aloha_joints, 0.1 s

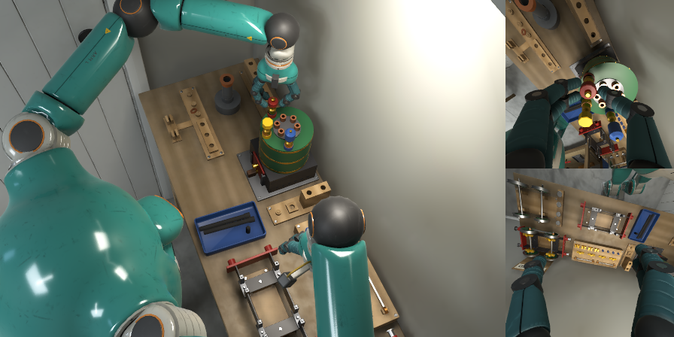R joints 126 98 -73 120 129 -109 -34, 294 -302 405, 1 -1 -100, 0 100 -1, 126, tips 0 -75 146, 12 74 147, -12 74 147. L joints 113 46 -87 74 -72 89 3, 545 114 251, -1 1 -100, 67 -75 -1, 24, tips 0 21 146, 12 -20 146, -12 -20 147. Torso joints 471. Base. Camera 30 -445 1277, 31 38 -87, 80 -61 2
[1.967, 0.803, -1.514, 1.295, -1.248, 1.558, 0.044, 0.19, 0.000, 0.021, 0.146, 0.012, -0.020, 0.146, -0.012, -0.020, 0.147, 2.200, 1.716, -1.275, 2.102, 2.244, -1.906, -0.588, 1.00, 0.000, -0.075, 0.146, 0.012, 0.074, 0.147, -0.012, 0.074, 0.147, 0.471, 0.000, 0.000, 0.000]

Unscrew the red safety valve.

[1.938, 0.800, -1.461, 1.298, -1.283, 1.589, -0.461, 0.19, 0.000, 0.021, 0.146, 0.012, -0.020, 0.146, -0.012, -0.020, 0.147, 2.200, 1.716, -1.275, 2.103, 2.244, -1.906, -0.588, 1.00, 0.000, -0.075, 0.146, 0.012, 0.074, 0.147, -0.012, 0.074, 0.147, 0.471, 0.000, 0.000, 0.000]
